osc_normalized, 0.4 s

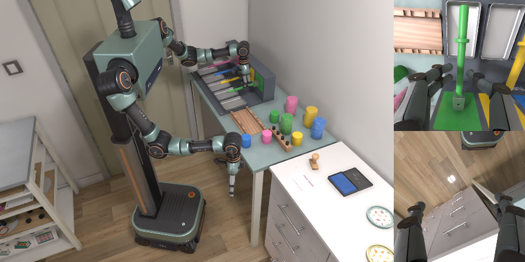R 508 -245 931, 0 0 -100, 0 100 0, 126, tips 0 -75 146, 12 74 147, -12 74 147. L 482 458 978, 2 -1 -100, -53 85 -2, 24, tips 0 22 145, 12 -20 146, -12 -19 146. Base. Camera 630 -1058 1976, -23 71 -66, 97 22 -10

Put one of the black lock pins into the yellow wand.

[-0.001, -0.001, -0.001, 0.000, 0.000, 0.000, -1.00, 0.000, 0.000, 0.000, 0.000, 0.000, 0.000, 0.000, 0.000, 0.000, 0.099, -0.295, 0.024, -0.001, -0.011, -0.335, 0.60, 0.000, 0.000, 0.000, 0.000, 0.000, 0.000, 0.000, 0.000, 0.000, 0.000, 0.000, 0.000]
